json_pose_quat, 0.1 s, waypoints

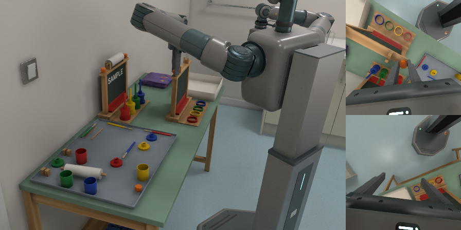R 423 -385 1109, 1 0 -100, 0 100 0, 128. L 603 56 1057, 0 1 -100, -94 34 0, 28. Base. Camera -665 1206 1671, 66 -60 -46, -65 -76 6
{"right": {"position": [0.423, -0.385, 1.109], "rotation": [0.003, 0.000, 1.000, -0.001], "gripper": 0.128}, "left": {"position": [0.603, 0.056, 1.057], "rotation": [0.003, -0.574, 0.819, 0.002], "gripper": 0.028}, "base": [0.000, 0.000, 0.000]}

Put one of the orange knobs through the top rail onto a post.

{"right": {"position": [0.423, -0.385, 1.110], "rotation": [-0.001, 0.000, 1.000, 0.000]}, "left": {"position": [0.603, 0.056, 1.053], "rotation": [0.001, -0.577, 0.817, 0.003], "gripper": 0.018}, "base": [0.000, -0.001, -0.001]}
